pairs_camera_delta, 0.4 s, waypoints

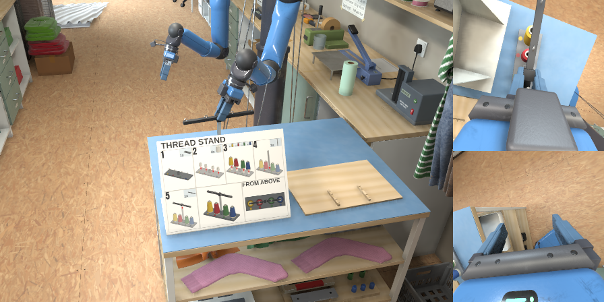R -308 -367 2092, -31 92 25, -19 -32 93, 94. L -23 -128 1553, -41 83 37, -34 -52 79, 22. Base. Camera 1836, 2 -84 -54

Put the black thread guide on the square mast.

R: position x=+0 y=+0 z=+0 | L: position x=+0 y=+5 z=+4 rotation rx=-0.2 ry=-0.1 rz=+0.1 grip=-22 | base forward=+0 left=+0 turn_left=+0.0
